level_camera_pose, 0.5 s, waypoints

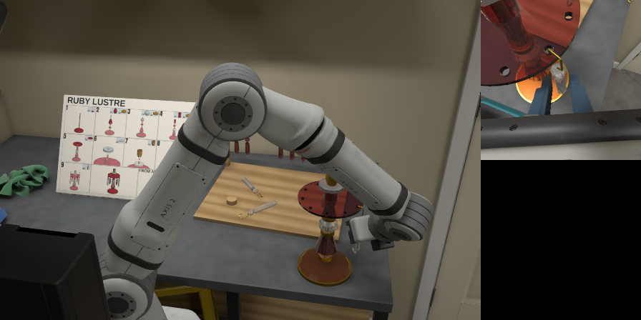R 248 646 823, -15 70 70, 97 -2 22, 23. Camera 1607, -1 49 87, 100 2 0
R562661456485570570597498522023

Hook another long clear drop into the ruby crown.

R566643445481575563595499531023
